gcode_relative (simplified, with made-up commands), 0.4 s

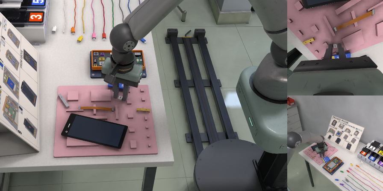R 555 44 15, 0 0 -100, 92 -38 0, 18. Camera 645 898 918, -13 -68 -72, -99 10 8

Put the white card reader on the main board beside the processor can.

G91 G1 X0.1 Y0.1 Z-0.8 A0.0 B0.0 C0.0 S9.3
